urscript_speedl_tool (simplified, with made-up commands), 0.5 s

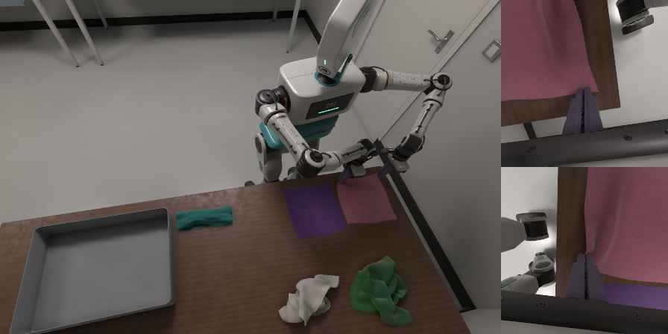R 527 1057 577, 1 100 -3, 14 -3 -99, 2. L 733 1057 608, 0 100 -4, -14 4 99, 2. Base. Camera 1888, 5 86 51, 100 -6 0

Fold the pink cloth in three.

right: speedl(in_tool([0.000, 0.000, -0.002, 0.00, 0.00, 0.00]), a=5)
right: rq_move(244)
left: speedl(in_tool([0.010, 0.007, 0.002, 0.00, 0.00, 0.00]), a=5)
left: rq_move(193)
set_base([0.000, 0.000, 0.000])
